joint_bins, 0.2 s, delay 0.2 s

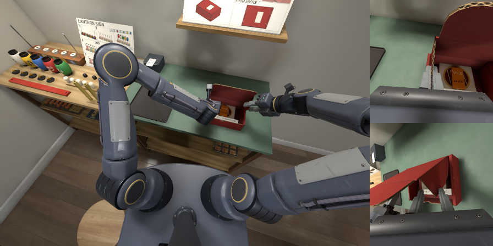R joints 13 9 -11 115 35 40 -35, 448 -271 160, 45 46 -76, -17 -80 -58, 32. L joints -18 51 33 113 -117 60 118, 494 -81 131, 79 -14 -60, -16 -99 2, 2. Torso joints 495. Base. Head 5 60. Camera 38 4 672, 50 4 -87, 9 -100 0

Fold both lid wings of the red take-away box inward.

130 129 128 130 133 128 121 75 127 133 125 131 117 137 137 1 128 128 128 128 128 128
